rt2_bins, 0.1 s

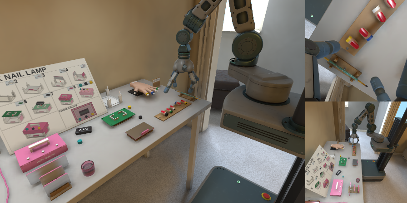R 442 -26 95, -2 0 -100, 98 -17 -2, 88, tips 0 -52 158, 124 0 138, 0 56 158, -124 0 138. Base. Camera -12 731 468, 59 -66 -46, -75 -66 -3

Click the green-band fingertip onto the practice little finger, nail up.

0 127 135 128 128 129 107 149 128 131 128 128 128 128 128 126 128 128 128 128 128 128 128
